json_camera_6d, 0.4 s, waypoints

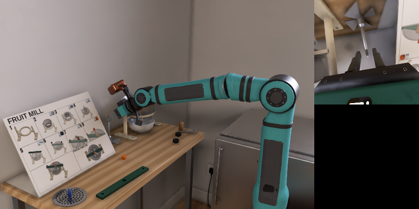R -211 62 1593, -74 43 52, -44 28 -85, 34. Camera 689, 1 -95 -31
{"arm": {"position": [-0.211, 0.062, 1.593], "rotation": [0.511, 0.860, 0.016, -0.439, 0.277, -0.855], "gripper": 0.034}}

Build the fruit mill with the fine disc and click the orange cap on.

{"arm": {"position": [-0.231, 0.090, 1.613], "rotation": [0.511, 0.860, 0.017, -0.439, 0.278, -0.854], "gripper": 0.034}}
